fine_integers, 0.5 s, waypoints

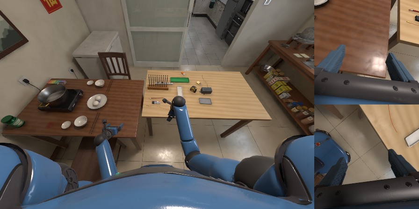R 506 -123 222, 20 6 -98, 86 -49 14, 94. L 461 323 147, 74 -2 -68, -1 -100 2, 94. Base. Camera 101 0 931, 58 -2 -82, -3 -100 0
50644,-12277,22159,26470,15657,3079,9400,46143,32298,14700,28561,-90,12569,9400,0,0,0

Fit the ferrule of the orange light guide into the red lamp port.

50715,-12379,22129,26487,15663,3073,9400,46225,32205,14687,28577,-95,12561,9400,6929,-5456,1009
